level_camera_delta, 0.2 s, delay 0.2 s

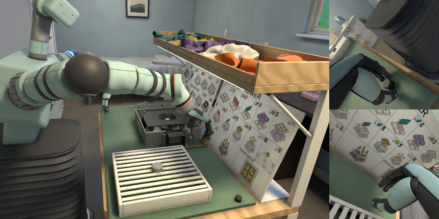R 130 375 699, 0 100 0, 100 0 2, 25, tips 13 21 104, 18 58 105, 3 59 105. L -302 493 1212, 0 100 0, -1 0 100, 30, tips 13 -18 104, 18 -61 106, 3 -61 105. Base. Camera 521, 2 37 93, 100 -4 0

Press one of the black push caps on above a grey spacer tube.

R500500500500500500499t500501500i500500500m500500500 L500500500500500500478t500488500i500512499m500510500 B500500500
